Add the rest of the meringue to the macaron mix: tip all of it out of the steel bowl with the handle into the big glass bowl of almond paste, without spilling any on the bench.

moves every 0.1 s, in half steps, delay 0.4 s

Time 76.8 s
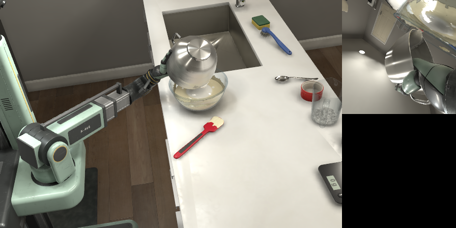C539 R480728615519402494598519497001t515543623i520558624m505560624r487559619e428768603

hold
hold
hold
hold
hold
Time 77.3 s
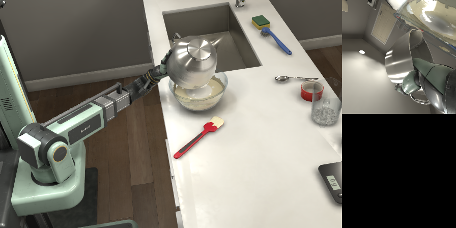C539 R480728615519402494598519497001t515543623i520558624m505560624r487559619e428768603

hold
hold
hold
hold
hold
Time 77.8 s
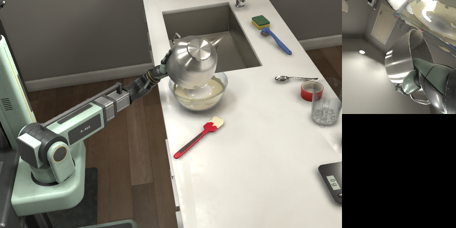C539 R480728615519402494598519497001t515543623i520558624m505560624r487559619e428768603

hold
hold
hold
hold
hold
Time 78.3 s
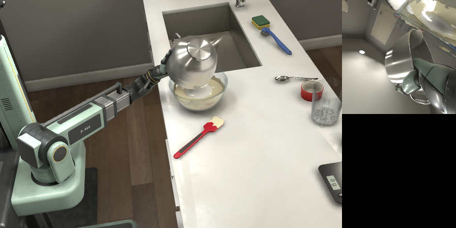C539 R480728615519402494598519497001t515543623i520558624m505560624r487559619e428768603

hold
hold
hold
hold
hold
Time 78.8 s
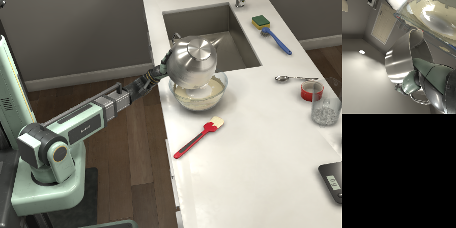C539 R480728615519402494598519497001t515543623i520558624m505560624r487559619e428768603

hold
hold
hold
hold
hold
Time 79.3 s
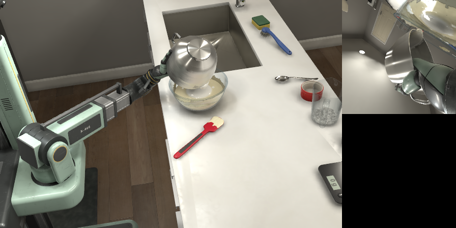C539 R480728615519402494598519497001t515543623i520558624m505560624r487559619e428768603

hold
hold
hold
hold
hold
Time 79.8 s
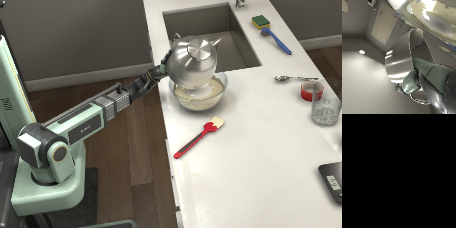C539 R480728615519402494598519497001t515543623i520558624m505560624r487559619e428768603

hold
hold
hold
hold
hold
